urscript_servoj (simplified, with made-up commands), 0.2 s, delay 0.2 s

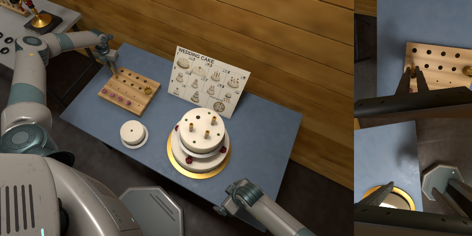R joints 88 53 -124 128 -114 55 -8, 425 -239 152, 0 14 -99, -100 1 0, 128. L joints 76 68 -110 62 102 -59 21, 536 703 116, 0 0 -100, 50 -87 0, 17. Torso joints 785. Base. Camera 231 -172 1116, 30 33 -90, 69 -72 -3
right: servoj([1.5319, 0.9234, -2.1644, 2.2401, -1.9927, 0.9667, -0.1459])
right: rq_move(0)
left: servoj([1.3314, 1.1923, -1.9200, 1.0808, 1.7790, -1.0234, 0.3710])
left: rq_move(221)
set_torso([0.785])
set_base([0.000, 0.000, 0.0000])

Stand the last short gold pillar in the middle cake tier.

right: servoj([1.5308, 0.9241, -2.1648, 2.2405, -1.9951, 0.9660, -0.1452])
left: servoj([1.5125, 1.2706, -1.9426, 1.2188, 1.7084, -1.1619, 0.4482])
left: rq_move(235)
set_base([0.000, 0.000, 0.0001])
